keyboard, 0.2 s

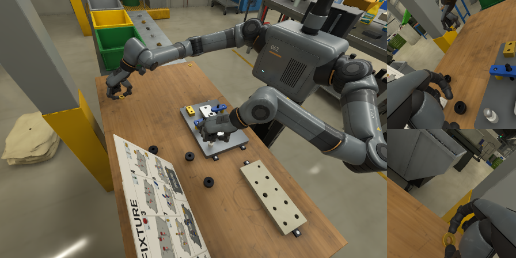R -292 526 613, -1 100 -1, -91 -1 -42, 9, tips 17 28 108, 25 62 109, 6 44 66, -13 42 59. L 102 490 374, -1 100 0, 98 1 -19, 24, tips 17 -18 107, 26 -74 109, 6 -44 75, -13 -40 66. Base. Camera 626, 5 76 64, 100 -7 0

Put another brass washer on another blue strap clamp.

R> d45 r3 s10 q9 x9 thumb -1 2 -1 index 0 -1 0 middle 0 1 -1 ring 0 1 -1 L> x1
